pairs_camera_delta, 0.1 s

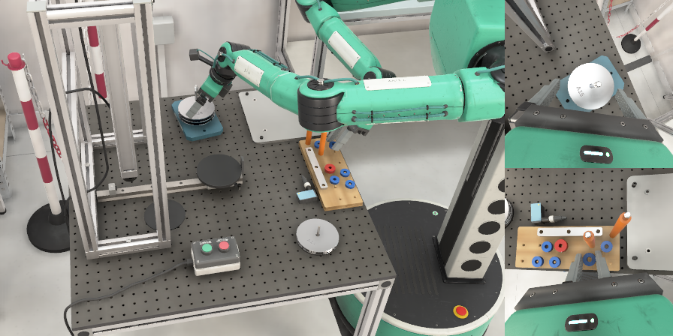R 224 -71 1733, -50 73 47, -38 -67 64, 25. L -150 -191 1794, -51 47 72, 34 -66 67, 110. Base. Camera 1231, 4 -70 -71

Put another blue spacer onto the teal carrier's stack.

R: position x=+8 y=-43 z=-14 rotation rx=+0.2 ry=-0.1 rz=+0.2 grip=-7 | L: position x=+19 y=+7 z=-44 rotation rx=+0.1 ry=+0.1 rz=-0.1 | base forward=+0 left=+0 turn_left=+0.0
